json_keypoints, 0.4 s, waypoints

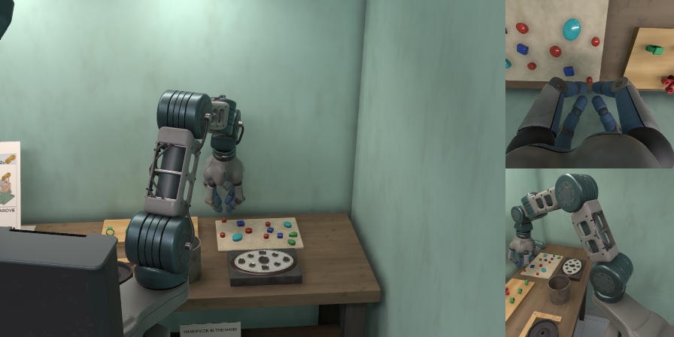R 670 -120 67, 21 6 -98, 48 86 15, 19, tips 0 -19 158, 19 0 158, 0 19 158, -19 0 158. Base. Camera -1012 -436 951, 90 13 -42, 14 -99 1
{"arm": {"points": [644.7, -126.4, 183.7, 660.4, -136.5, 63.6, 679.2, -102.9, 69.5], "thumb": [0.0, -18.9, 157.8], "index": [19.0, 0.0, 157.6], "middle": [0.0, 19.1, 157.7], "ring": [-19.0, 0.0, 157.7]}, "base": [0.0, 0.0, 0.000]}

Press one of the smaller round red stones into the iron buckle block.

{"arm": {"points": [643.8, -125.6, 147.2, 659.9, -136.4, 27.1, 678.8, -102.7, 33.0], "thumb": [0.0, -18.8, 158.1], "index": [18.9, 0.0, 157.7], "middle": [0.0, 18.8, 157.6], "ring": [-19.2, 0.0, 158.1]}, "base": [0.1, 0.0, 0.000]}
